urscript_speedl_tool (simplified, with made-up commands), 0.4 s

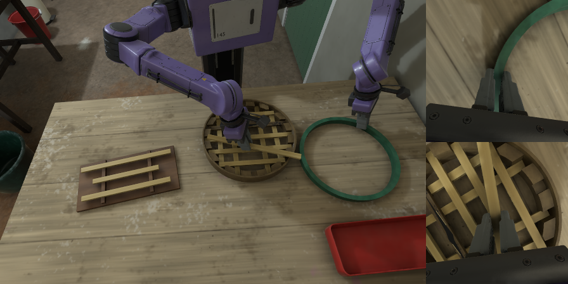R 66 639 381, 31 95 -8, -28 1 -96, 15. L 468 678 471, 28 94 -20, -59 1 -80, 13. Camera 702, -5 85 52, 100 6 0

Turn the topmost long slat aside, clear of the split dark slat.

right: speedl(in_tool([-0.014, 0.028, 0.033, 0.15, 0.01, -0.46]), a=5)
right: rq_move(255)
left: speedl(in_tool([0.000, 0.000, 0.000, 0.00, 0.00, 0.00]), a=5)
left: rq_move(254)
